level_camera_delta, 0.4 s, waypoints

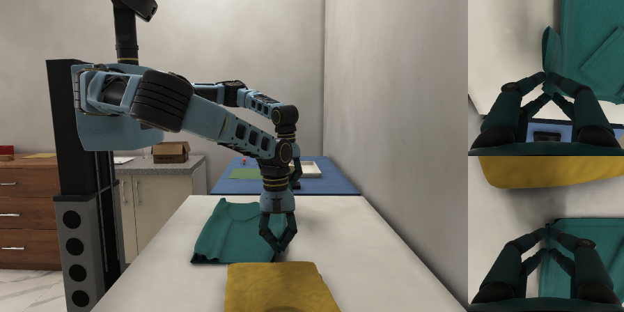R 102 345 779, 6 100 0, -99 6 11, 0, tips 19 -5 132, 19 11 131, -19 12 130, -19 -3 131. L 178 279 1106, 7 100 0, -99 7 11, 0, tips 19 9 131, 19 -7 132, -19 0 130, -19 17 130. Base. Camera 1173, 0 17 99, 100 3 0

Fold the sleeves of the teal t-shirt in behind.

R485493502499500490500t500531478i500459469m500460471r500537467 L454485505499500491500t500471481i500541466m500535469r500461475 B500500500
